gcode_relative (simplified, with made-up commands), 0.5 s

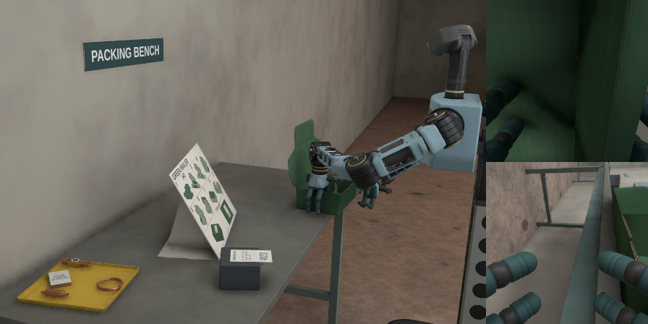R 373 -305 725, 22 95 -22, 6 22 97, 41, tips 19 -28 113, 19 29 113, -19 28 112, -19 -28 113. L 493 64 797, 1 2 -100, 9 100 2, 77, tips 19 47 131, 19 -46 130, -19 -47 131, -19 47 131. Base. Camera 65 2002 1493, 34 -90 -26, -93 -36 2

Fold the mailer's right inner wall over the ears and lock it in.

T1 G91 G1 X1.3 Y0.5 Z-0.4 A0.0 B0.0 C0.0 S40.9
T1 M100 (middle) 0.0 -0.2 1.3
T2 G91 G1 X0.4 Y0.0 Z-0.2 A0.0 B0.0 C0.0 S80.1
T2 M100 (index) 0.0 -2.2 1.7
T2 M100 (middle) 0.0 1.2 0.2
